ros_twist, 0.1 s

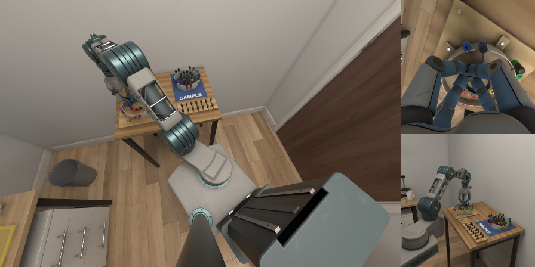R 660 148 66, -5 4 -100, -63 -78 0, 17, tips 0 -17 156, 11 0 156, 0 19 157, -11 0 156. Base. Camera -9 125 651, 37 -27 -89, -59 -81 0

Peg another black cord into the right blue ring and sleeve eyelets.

twist: {linear: {x: 0.000, y: 0.000, z: 0.000}, angular: {x: 0.00, y: 0.00, z: 0.00}}
gripper: {position: 0.002}
thumb: {thumb_x: 0.000, thumb_y: 0.000, thumb_z: 0.000}
index: {index_x: -0.007, index_y: -0.010, index_z: -0.004}
middle: {middle_x: 0.000, middle_y: 0.000, middle_z: 0.000}
ring: {ring_x: 0.007, ring_y: -0.010, ring_z: 0.006}
cmd_vel: {linear: {x: 0.000, y: 0.000}, angular: {z: 0.00}}
